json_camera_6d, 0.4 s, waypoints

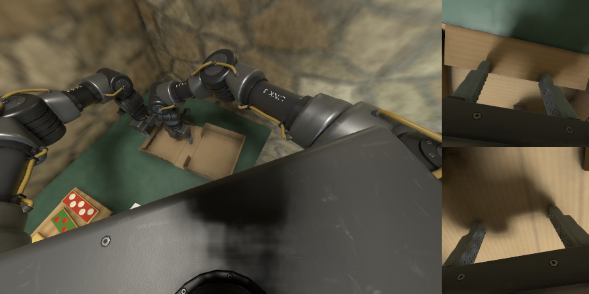R -197 -43 753, 1 43 90, 93 33 -17, 90. L -339 -83 738, 1 43 90, 38 -83 40, 70. Base. Head -19 65. Camera 674, 0 -43 -90
{"right": {"position": [-0.197, -0.043, 0.753], "rotation": [0.376, -0.837, 0.398, 0.926, 0.334, -0.174], "gripper": 0.090}, "left": {"position": [-0.339, -0.083, 0.738], "rotation": [-0.924, -0.340, 0.176, 0.382, -0.834, 0.398], "gripper": 0.070}, "base": [0.000, 0.000, 0.000], "head": [-0.333, 1.127]}

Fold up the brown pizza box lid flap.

{"right": {"position": [-0.201, -0.046, 0.758], "rotation": [0.376, -0.837, 0.398, 0.926, 0.334, -0.174], "gripper": 0.090}, "left": {"position": [-0.342, -0.086, 0.740], "rotation": [-0.924, -0.338, 0.180, 0.383, -0.833, 0.400], "gripper": 0.070}, "base": [0.000, 0.000, 0.000], "head": [-0.333, 1.127]}
